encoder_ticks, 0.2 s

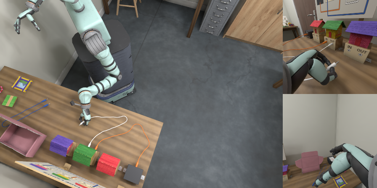R joints 131 58 -71 137 -142 78 -58, 355 69 443, 20 75 -63, 96 -4 26, 81, tips 13 -10 103, 18 89 104, 3 90 105. L joints -6 13 32 127 16 -92 123, 349 547 42, 67 15 -73, 26 -97 4, 0, tips 17 -29 90, 15 -47 91, 5 -38 53. Torso joints 223. Base. Camera 134 970 1210, -18 -34 -92, -89 46 0
3541,2707,1236,3604,429,2939,1383,81,13,-10,103,18,89,104,3,90,105,1983,2196,2410,3488,2230,998,3445,0,17,-29,90,15,-47,91,5,-38,53,223,0,0,2048

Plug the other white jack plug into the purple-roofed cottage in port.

3539,2707,1236,3605,428,2938,1383,81,13,-10,103,18,89,104,3,90,105,2065,2186,2406,3438,2156,909,3522,0,19,-50,76,21,-28,77,5,-38,53,224,0,0,2048
